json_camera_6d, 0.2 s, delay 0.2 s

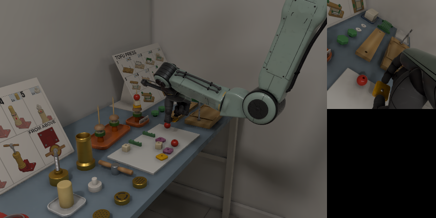R 41 46 1287, -8 90 43, 54 -32 78, 15, tips 22 32 129, 24 79 131, 8 53 78, -13 50 70. Camera 577, 0 -93 -36
{"arm": {"position": [0.041, 0.046, 1.287], "rotation": [-0.840, -0.295, 0.455, 0.536, -0.320, 0.781], "gripper": 0.015, "thumb": [0.022, 0.032, 0.129], "index": [0.024, 0.079, 0.131], "middle": [0.008, 0.053, 0.078], "ring": [-0.013, 0.050, 0.070]}}

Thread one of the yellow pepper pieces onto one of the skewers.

{"arm": {"position": [-0.046, 0.003, 1.275], "rotation": [-0.878, -0.270, 0.395, 0.470, -0.331, 0.819], "gripper": 0.011, "thumb": [0.022, 0.034, 0.128], "index": [0.024, 0.075, 0.130], "middle": [0.008, 0.053, 0.079], "ring": [-0.013, 0.050, 0.069]}}
